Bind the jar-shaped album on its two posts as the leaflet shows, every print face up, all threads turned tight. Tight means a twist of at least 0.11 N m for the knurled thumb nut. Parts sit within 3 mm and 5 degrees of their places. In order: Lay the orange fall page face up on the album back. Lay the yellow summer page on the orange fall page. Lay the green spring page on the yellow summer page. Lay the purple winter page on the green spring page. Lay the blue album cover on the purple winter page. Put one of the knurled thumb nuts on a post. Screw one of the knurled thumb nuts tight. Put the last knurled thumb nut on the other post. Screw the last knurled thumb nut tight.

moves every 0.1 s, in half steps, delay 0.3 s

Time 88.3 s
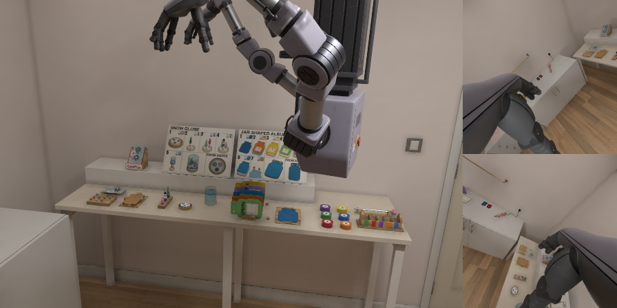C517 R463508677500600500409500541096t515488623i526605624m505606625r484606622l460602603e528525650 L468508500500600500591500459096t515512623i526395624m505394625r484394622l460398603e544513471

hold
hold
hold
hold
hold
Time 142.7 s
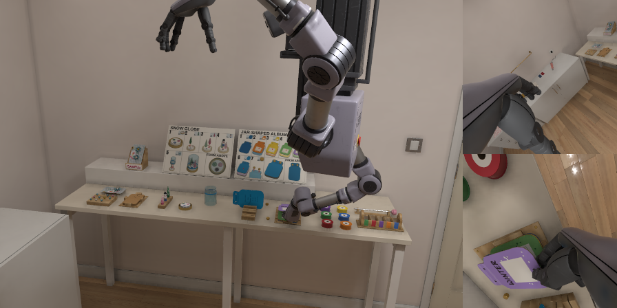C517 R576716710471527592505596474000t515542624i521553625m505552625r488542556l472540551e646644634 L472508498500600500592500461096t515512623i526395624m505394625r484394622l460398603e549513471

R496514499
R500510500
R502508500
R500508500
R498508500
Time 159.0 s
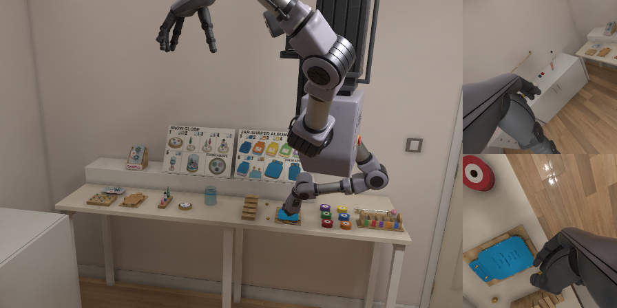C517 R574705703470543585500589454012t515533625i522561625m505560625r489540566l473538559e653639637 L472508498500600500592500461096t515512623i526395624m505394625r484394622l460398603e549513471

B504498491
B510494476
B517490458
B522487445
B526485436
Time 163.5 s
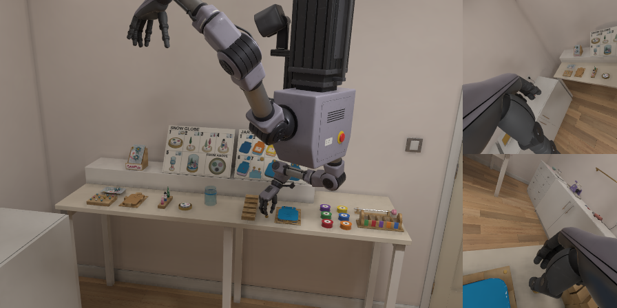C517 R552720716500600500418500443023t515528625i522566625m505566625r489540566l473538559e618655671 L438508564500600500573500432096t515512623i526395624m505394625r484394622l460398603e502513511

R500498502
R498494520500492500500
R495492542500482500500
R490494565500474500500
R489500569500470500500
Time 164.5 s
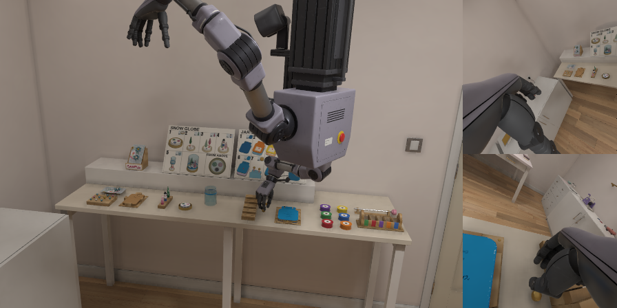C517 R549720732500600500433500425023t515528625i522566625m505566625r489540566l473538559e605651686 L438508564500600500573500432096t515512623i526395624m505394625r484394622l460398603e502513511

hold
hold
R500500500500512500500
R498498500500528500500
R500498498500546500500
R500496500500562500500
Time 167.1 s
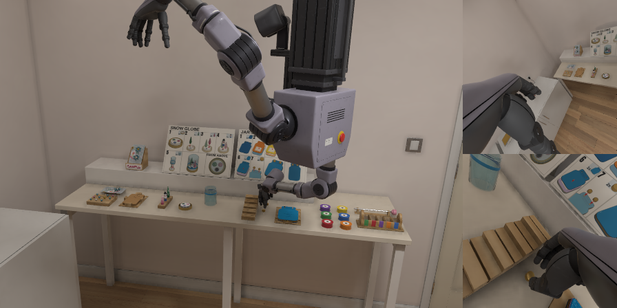C517 R547720740500600500474500597023t515528625i522566625m505566625r489540566l473538559e603659653 L438508564500600500573500432096t515512623i526395624m505394625r484394622l460398603e502513511

R500518502
R500516500
hold
hold
R500500500
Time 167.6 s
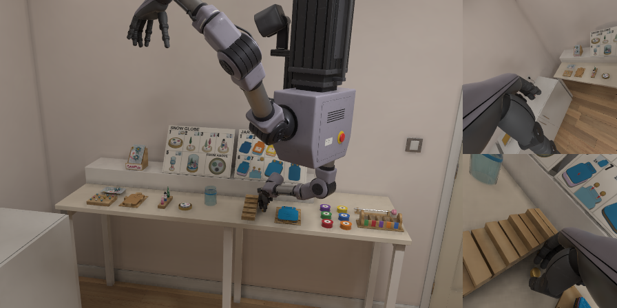C517 R547726740500600500474500597023t515528625i522566625m505566625r489540566l473538559e602659654 L438508564500600500573500432096t515512623i526395624m505394625r484394622l460398603e502513511

Rt500504500i500496500m500497500
Rt500506500i499495500m500495500
Ri499494500
Rt500505500i499494500m500495500
Rt500505500i499494500m500495500
Rt501502500i500498500m500499500
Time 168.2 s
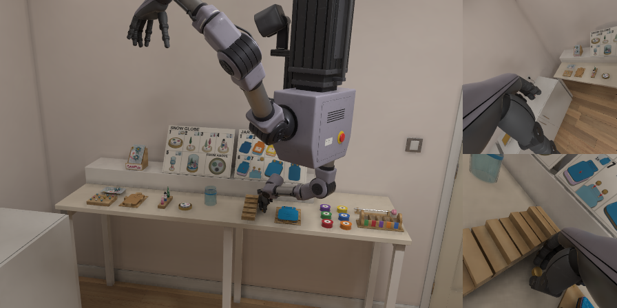C517 R547727740500600500474500597018t515531625i522563626m505563625r489540566l473538559e602659654 L438508564500600500573500432096t515512623i526395624m505394625r484394622l460398603e502513511

Rt501509497i500496498m500498498r500500499l500500499
Rt502517494i499493497m500494497r500500497l500500497
Rt502521492i499490496m500491496
Rr500500497
Ri499489496m500489495r500500497l500500498
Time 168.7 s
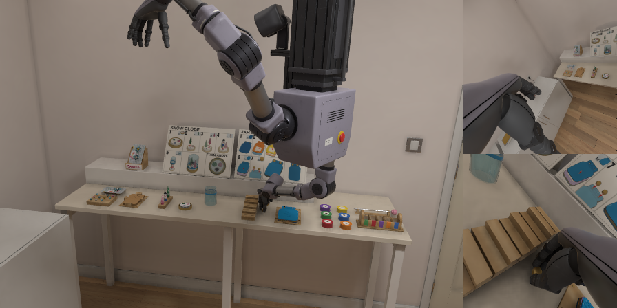C517 R547727740500600500474500597012t515533625i522559626m505560625r489540566l473538559e602659654 L438508564500600500573500432096t515512623i526395624m505394625r484394622l460398603e502513511

Rl500500498
Rr500500497l500500498
Rr500501497l500501498
hold
R500488500498494500500r500501498l500501498
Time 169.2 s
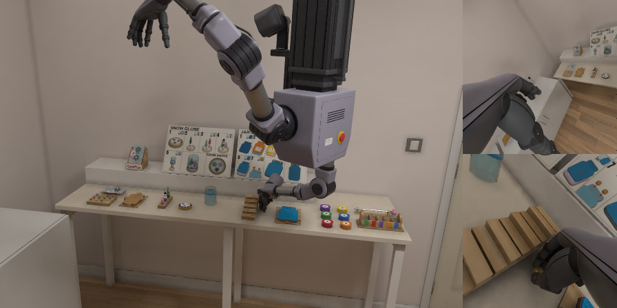C517 R547727740500600500474500597009t514536624i521558625m505561625r489540561l473538555e602659654 L438508564500600500573500432096t515512623i526395624m505394625r484394622l460398603e502513511

R500468500498480500500
R503454503500460500500r500501498l500501498
R510450502500440500500
R518460502500422500500
R526480503500408502500
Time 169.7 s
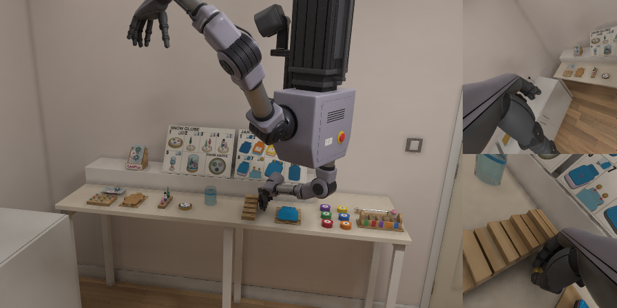C517 R547724740500600500468500595009t514536624i521558625m505560625r488541557l473539552e604659654 L438508564500600500573500432096t515512623i526395624m505394625r484394622l460398603e502513511

R534494505498400502500
R539498508498400502500
R543498509498398502500
R547498508498398502500
R549498508498398502500
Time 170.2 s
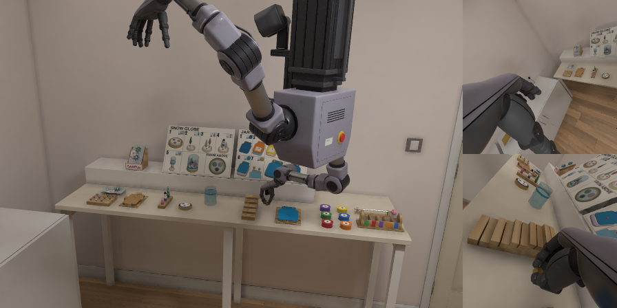C517 R553717740501600500413501549009t514536624i521558625m505560625r488542556l472540551e622655666 L438508564500600500573500432096t515512623i526395624m505394625r484394622l460398603e502513511

R549498510498400502500
R547498510498398502500
R545498512498398500500
R541500509497402497500
R533502507497408497500
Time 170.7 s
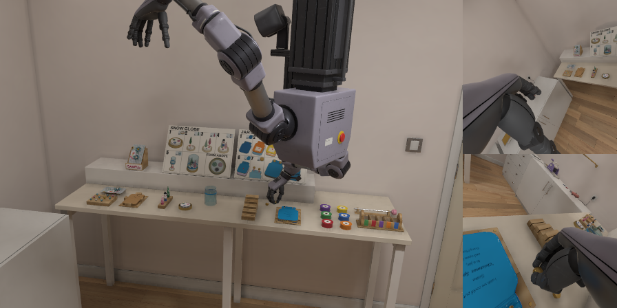C517 R565716742500600501410501457009t514536624i521558625m505560625r488542556l472540551e626646689 L438508564500600500573500432096t515512623i526395624m505394625r484394622l460398603e502513511

R525502505498422498500
R518502502498440498500
R512502501498462498500
hold
R502500500500496498500
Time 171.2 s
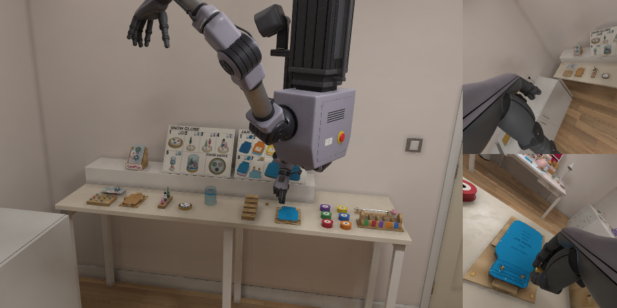C517 R575717745499600500472500404009t514536624i521558625m505560625r488542556l472540551e607643700 L438508564500600500573500432096t515512623i526395624m505394625r484394622l460398603e502513511

hold
R500500500500500498500
hold
hold
R508508502
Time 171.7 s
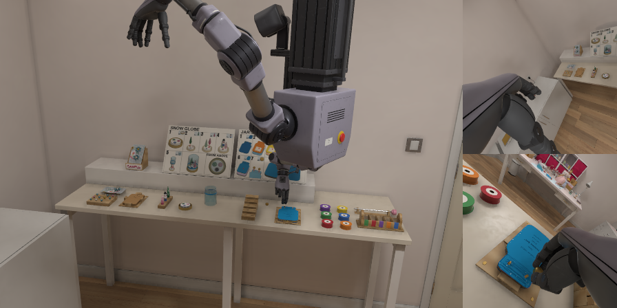C517 R576717745499600500489500401009t514536624i521558625m505560625r488542556l472540551e602642700 L438508564500600500573500432096t515512623i526395624m505394625r484394622l460398603e502513511

R513516505
R511518504
R502514502
R500510500
R500508500
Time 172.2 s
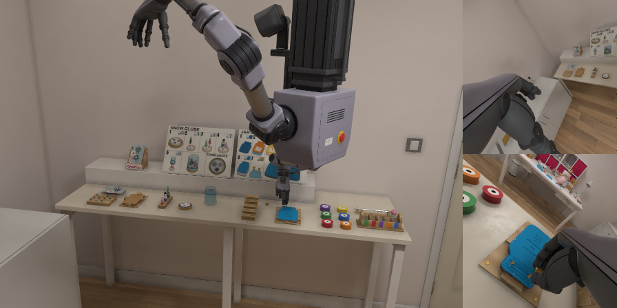C517 R578719745500600499489500401009t514536624i521558625m505560625r488542556l472540551e601642701 L438508564500600500573500432096t515512623i526395624m505394625r484394622l460398603e502513511

R500508500
R498506500
hold
hold
R500502500
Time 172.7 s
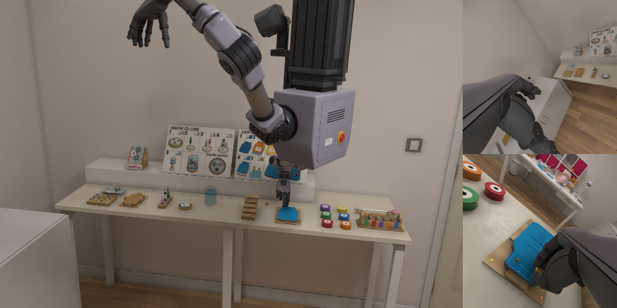C517 R578722746500600500489500401009t514536624i521558625m505560625r488542556l472540551e599641702 L438508564500600500573500432096t515512623i526395624m505394625r484394622l460398603e502513511

R500504500500502500500
R500502500500514500500
R500502498500532500500
R500502498502554500500
R500500498502572500500
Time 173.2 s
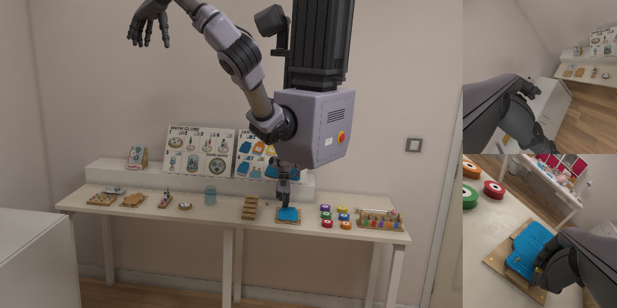C517 R578722746500600500487500401009t514536624i521558625m505560625r488542556l472540551e598641702 L438508564500600500573500432096t515512623i526395624m505394625r484394622l460398603e502513511

R500500500500590500500
R500502500500604500500
R500500500502606502500
R500500500502610502500
R500502500502612502500
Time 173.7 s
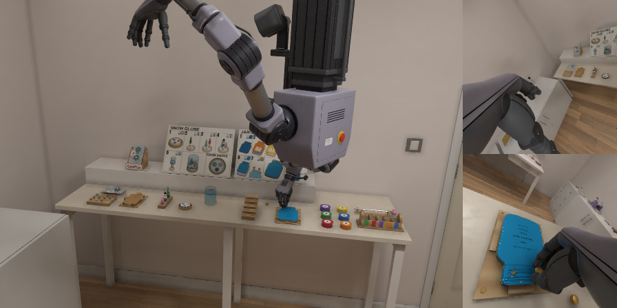C517 R578723745502600500431501428009t514536624i521558625m505560625r488542556l472540551e616643698 L438508564500600500573500432096t515512623i526395624m505394625r484394622l460398603e502513511

R500502502502610500500
R500502502504604501500
R500502502504600501500
R500500502504598501500
R500500502504600501500
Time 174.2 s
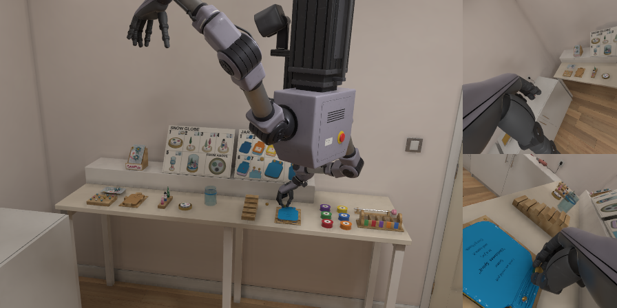C517 R577723745502600499402502520009t515536624i521558625m505560625r488542556l472540551e641643682 L438508564500600500573500432096t515512623i526395624m505394625r484394622l460398603e502513511

R501502504502602498500
R501502504502604498500
R499502504503608497500
R501502504503608497500
R501500504503610497500
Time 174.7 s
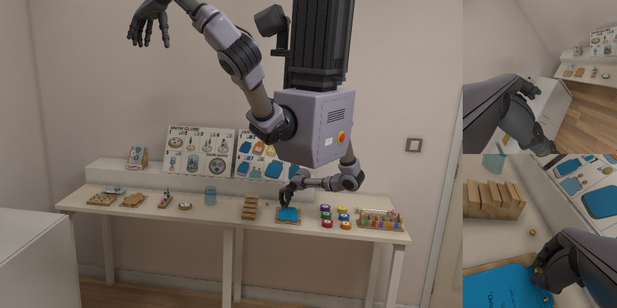C517 R577723745500600498458501591009t515535624i521558625m505560625r488542556l472540551e637652662 L438508564500600500573500432096t515512623i526395624m505394625r484394622l460398603e502513511

R501500504503612497500i499492497m500490495r500501500l500501500
R502502502501608496500
R502500502500610498500
R503500503498610498500
R504500501498610498500
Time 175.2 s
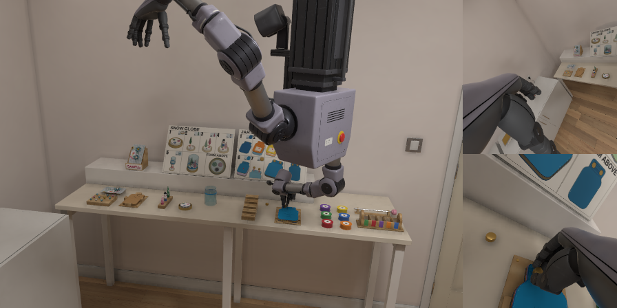C517 R577723746499600500554500584009t514535624i521557625m505559624r488543556l472540551e614658658 L438508564500600500573500432096t515512623i526395624m505394625r484394622l460398603e502513511

R502500500498602498500
R502500500498596498500
R502500500498580498500
R502500498498560498500m500490496
R500498498498536500500t501509497i500497499m500495498
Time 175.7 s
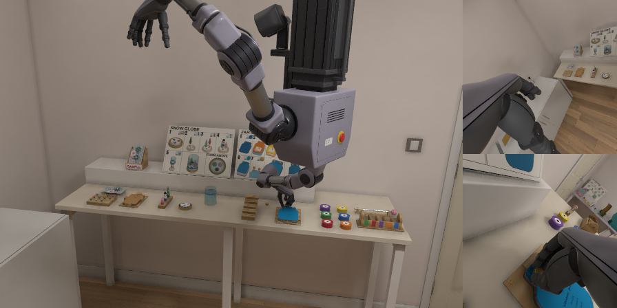C517 R577723746499600501600501502009t514535624i521557625m505560624r488543556l472541551e593654675 L438508564500600500573500432096t515512623i526395624m505394625r484394622l460398603e502513511

Rt501500500i500501500m500499500
R498500498498494500500t500499500m500500499
R498498498498478500500m500501500
R498498498500458500500t500499500i500501500
R500498500500434500500i500501500m500502500
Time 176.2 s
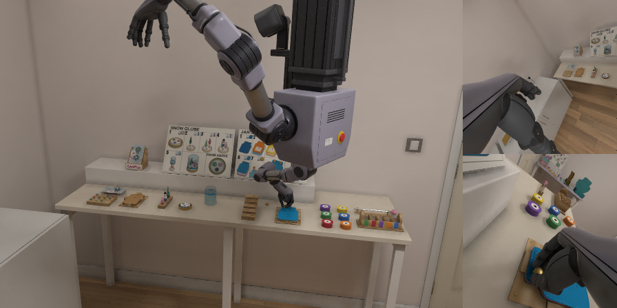C517 R578723746500600500594500466011t514533624i521558625m505560625r488543556l472541551e587649685 L438508564500600500573500432096t515512623i526395624m505394625r484394622l460398603e502513511

R500500498500416500500t500496500i500505500m500504500
R500500498500402500500i500504500
R498500498500394500500m500501500
R498500500502392500500i500502500r500498504l500499503
R500500500502390500500r500499505l501498505
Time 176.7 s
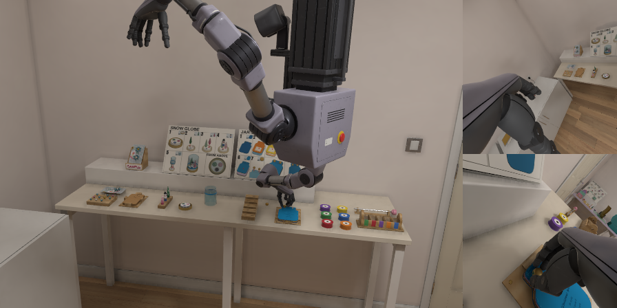C517 R577722746500600499598500521018t514530625i522562625m505564625r488543556l472541551e593654675 L438508564500600500573500432096t515512623i526395624m505394625r484394622l460398603e502513511

R502500498502392500500t501500500m500501500r500499505l501498506
R500498498502390502500i500501500r500499505l500498505
R500498498500392502500r500499504
R502498500500392502500r500499504l500500502
R502498500502390502500l500500501
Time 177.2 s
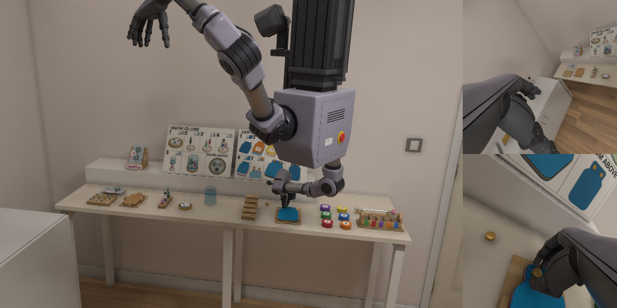C517 R577722745501600499535500594021t515528624i522564625m505565625r488542561l473538557e613658658 L438508564500600500573500432096t515512623i526395624m505394625r484394622l460398603e502513511

R502498500502394502500
R500498500499398504500
R502498502497400503500
R504498501498402502500m500500501
R502498500498400502500
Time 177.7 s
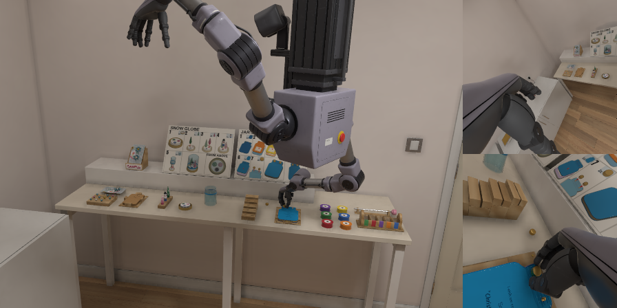C517 R577722745502600500440501580022t515529624i522565625m505565625r489540566l473538559e636652662 L438508564500600500573500432096t515512623i526395624m505394625r484394622l460398603e502513511

R500498502498396502500
R499496504498392502500
R500494502497392503500
R500496502498392502500
R498498502496390499500
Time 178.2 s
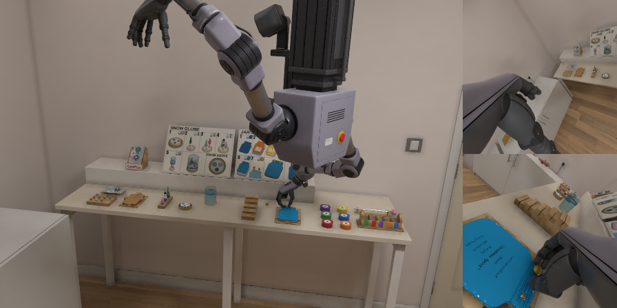C517 R578723745502600501400502499022t515529624i522565625m505565626r489540566l473538559e642643682 L438508564500600500573500432096t515512623i526395624m505394625r484394622l460398603e502513511

R498500502496394499500
R498500502496402499500
R498500500498414498500t500502500i500498500m500498500
R496500499498432498500t500505499m500497499
R500500498498452498500t500501500i500501500m500499500
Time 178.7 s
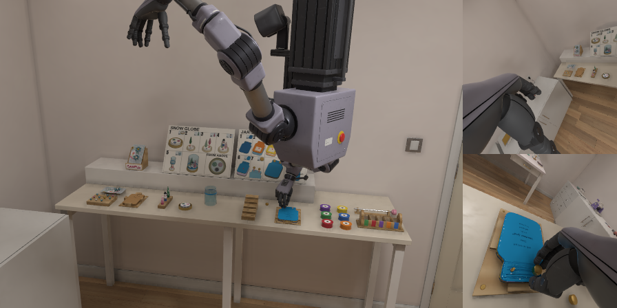C517 R578723746499600501447501415022t515528624i522565625m505565626r489540566l473538559e616643698 L438508564500600500573500432096t515512623i526395624m505394625r484394622l460398603e502513511

R500498500498476498500i500500501
Ri500499500
Ri500499500
hold
Rt500502500i500497500m500497500
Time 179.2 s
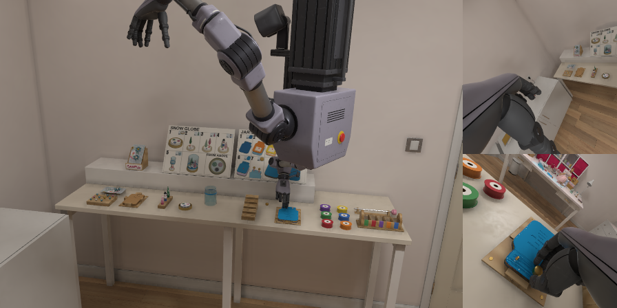C517 R578723745500600500489500401019t515530624i522565626m505564626r489540566l473538559e598641702 L438508564500600500573500432096t515512623i526395624m505394625r484394622l460398603e502513511

R500500500500502500500t500503500
R500502500500508500500t501511497i500495498m500494497r500500499l500500499
R500500500500520500500t502522492i499489496m500490495r500500497l500500498
R502500500500536500500t503526489i499487495m500488494l500500497
R502500500502558500500t503526488i499487495m500487494r500500497
R500500500502576500500t504529487i499486495m500485493r500500497l500500498
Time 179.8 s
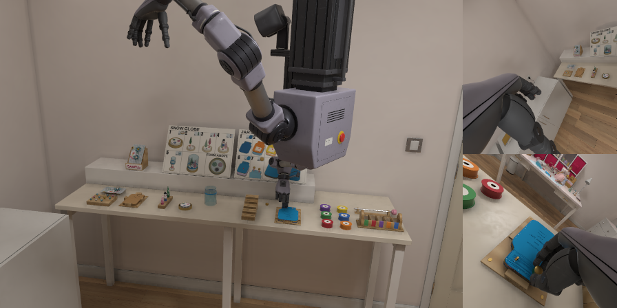C517 R578723745500600500485500401011t515534624i522561625m505560625r489540565l473538559e598641702 L438508564500600500573500432096t515512623i526395624m505394625r484394622l460398603e502513511

R500500500500594500500t504529486l500500498
R500500500500606502500t504528487r500500497l500500498
R500500500502608502500t503526488i499487495l500500498
R500500500502610502500t503524490i499487495m500486494r500501497l500501498
R498500500502610502500t503522490i499489495m500487494l500501498
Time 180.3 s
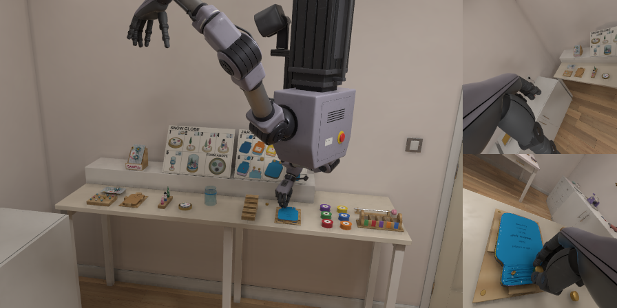C517 R578723745502600500427501432008t515537623i522559625m505560625r489540561l473538555e617643697 L438508564500600500573500432096t515512623i526395624m505394625r484394622l460398603e502513511

R500500502502608500500t502521491i499490496m500488495r500501498l500501498
R500500502504600501500t502520492m500489495r500501498
R498500502504596501500l500501499
R499500504504598501500r500501499
R499500504504598501500
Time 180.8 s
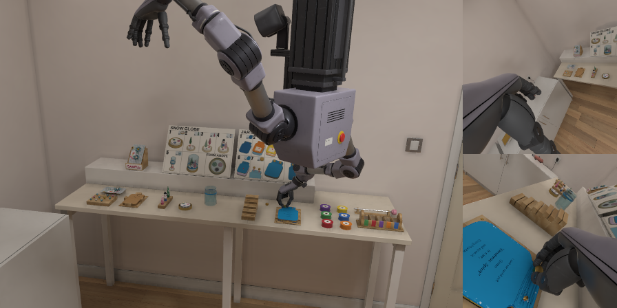C517 R578723745502600498403502524008t515537623i522559624m505560625r488542557l473539552e642644682 L438508564500600500573500432096t515512623i526395624m505394625r484394622l460398603e502513511

R499500504504600499500
R499500504502606498500t502522491m500488495l500501499
R499500504503608497500
R501500504503608497500
R501500504503610497500
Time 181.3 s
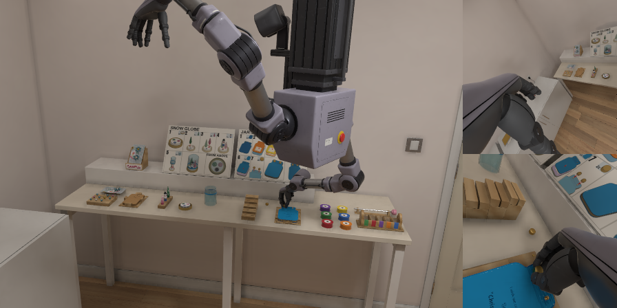C517 R577723745499600499460501592009t515536623i522559624m505560625r488543556l472540551e636652662 L438508564500600500573500432096t515512623i526395624m505394625r484394622l460398603e502513511

R503500505501608496500
R501500504500608498500
R503500505500606498500t503521491i499491497m500489495
R503500503498610498500
R503500503498610498500
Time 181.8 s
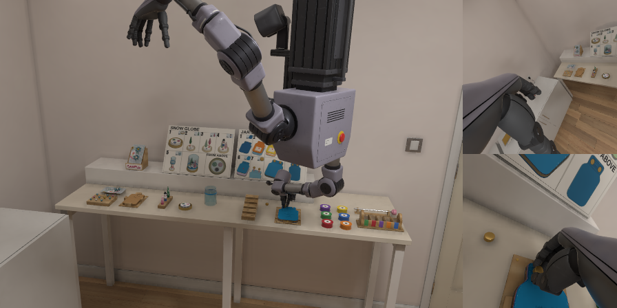C517 R577723745499600500556501583008t514536623i521558624m505560625r488543556l472540550e613658659 L438508564500600500573500432096t515512623i526395624m505394625r484394622l460398603e502513511

R502500500498604498500
R502498500498594498500
R502498500497578497500
R502498500496558499500t503519493i499493498m500491496
R502498500498534500500t501509497i500497499m500496498
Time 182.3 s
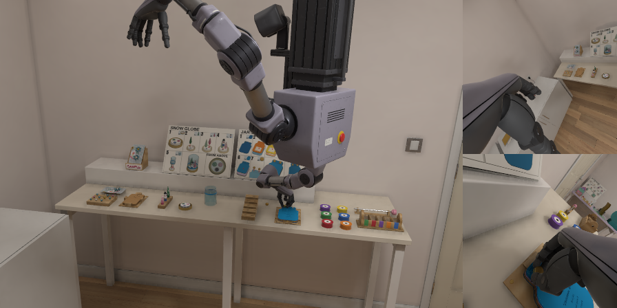C517 R577723746499600501600501500009t514536623i521558624m505560625r488543556l472540550e593654675 L438508564500600500573500432096t515512623i526395624m505394625r484394622l460398603e502513511

R500498498500510500500t500499500i500500499m500499500
R500498498500490500500i500501500m500501500
R500498500498476500500
R500498500498454500500t500500499i500501500
R498498500500432500500t500499500i500502500m500502500
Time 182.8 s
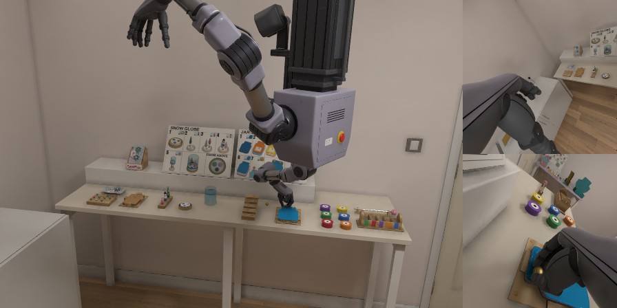C517 R577723746500600501594500466011t514534624i522559624m505561625r488543556l472540550e587649686 L438508564500600500573500432096t515512623i526395624m505394625r484394622l460398603e502513511

R498500498500414500500t500497500i500503500m500503500
R500500498500400500500i500502500
R500500498500392500500m500501500r500500501l500500501
R500500498502390500500t500498500i500502500r500499505l500499504
R500500498502390502500i500502501m500501500r500497506l501498506
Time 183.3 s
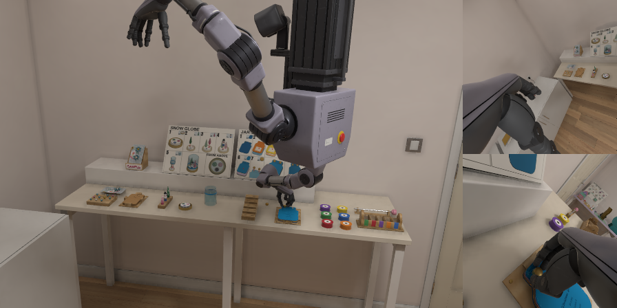C517 R577722746500600499597500522017t514531624i522562625m505564625r488543556l472540550e593654675 L438508564500600500573500432096t515512623i526395624m505394625r484394622l460398603e502513511

R500500498502392502500t500499501i500502501r500498507l501498506
R500500498502390502500r500499505l500498505
R500498500502392502500t501499501i500501500r500500504
R500498500500392502500
R500498500500390502500l500500501
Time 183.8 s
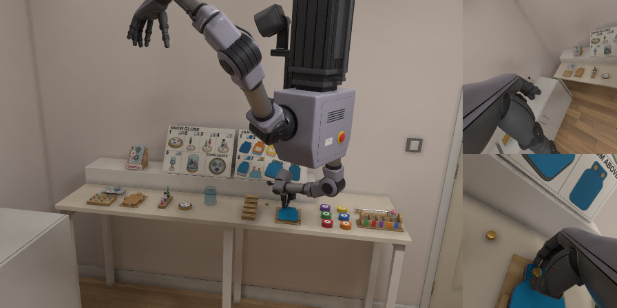C517 R577723745501600499533500594021t514529624i522565625m505565625r489540563l473538557e614658658 L438508564500600500573500432096t515512623i526395624m505394625r484394622l460398603e502513511

R502498500500392502500
R502498500500396502500
R500498500499402504500
R502498500497402503500
R503498503498400502500
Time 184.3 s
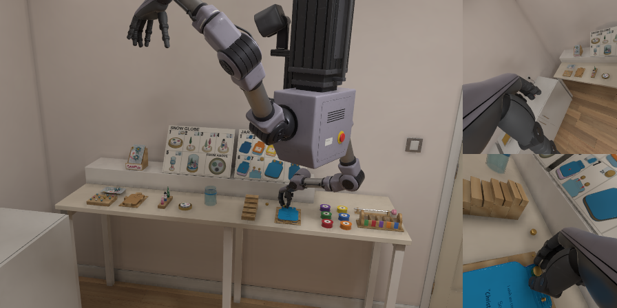C517 R577723745502600500439501579022t515528625i522565625m505566625r489540566l473537559e636652662 L438508564500600500573500432096t515512623i526395624m505394625r484394622l460398603e502513511

R499496504498396502500
R498496502498392502500
R498496502497390503500
R500496502496394501500
R500498502496394499500
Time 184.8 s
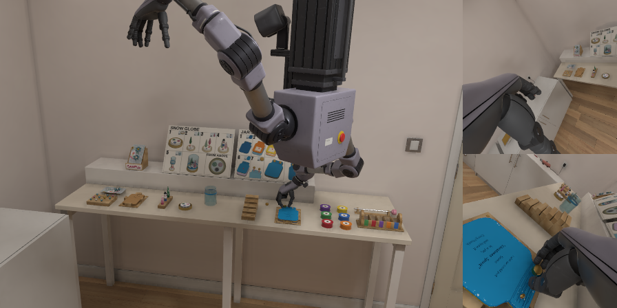C517 R578723745502600501400502496022t515528625i522565625m505566625r489540566l473537559e641643682 L438508564500600500573500432096t515512623i526395624m505394625r484394622l460398603e502513511

R498498502496392499500
R498500500496402499500
R496500499498414500500t500502500i500498500m500498500
R498500500498434498500t500506499
R498500500498454498500t500502500i500499500m500500501
